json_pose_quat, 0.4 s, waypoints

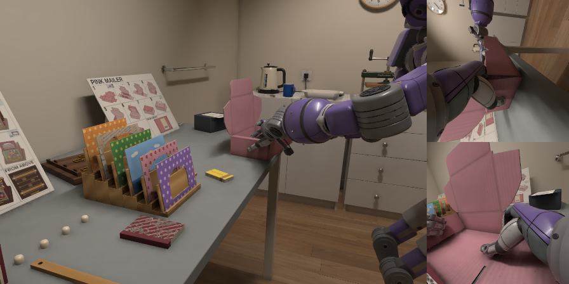R 613 -111 818, 28 77 -57, 93 -7 36, 69, tips 31 8 124, 20 93 125, 4 91 125, -13 87 122. L 601 84 841, 75 -24 -62, 23 97 -9, 19, tips 17 -29 123, 21 -64 124, 4 -63 124, -12 -62 121. Base. Camera 400 1109 1146, 31 -91 -27, -95 -32 0
{"right": {"position": [0.613, -0.111, 0.818], "rotation": [0.173, -0.592, -0.660, -0.429], "gripper": 0.069, "thumb": [0.031, 0.008, 0.124], "index": [0.020, 0.093, 0.125], "middle": [0.004, 0.091, 0.125], "ring": [-0.013, 0.087, 0.122]}, "left": {"position": [0.601, 0.084, 0.841], "rotation": [0.427, 0.086, 0.896, -0.092], "gripper": 0.019, "thumb": [0.017, -0.029, 0.123], "index": [0.021, -0.064, 0.124], "middle": [0.004, -0.063, 0.124], "ring": [-0.012, -0.062, 0.121]}, "base": [0.000, 0.000, 0.000]}

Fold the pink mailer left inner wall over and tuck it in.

{"right": {"position": [0.613, -0.110, 0.809], "rotation": [0.169, -0.590, -0.666, -0.424], "gripper": 0.075, "thumb": [0.015, 0.002, 0.124], "index": [0.021, 0.093, 0.125]}, "left": {"position": [0.632, 0.080, 0.836], "rotation": [0.435, 0.089, 0.895, -0.053], "gripper": 0.022, "thumb": [0.021, -0.026, 0.123], "index": [0.020, -0.064, 0.124]}}
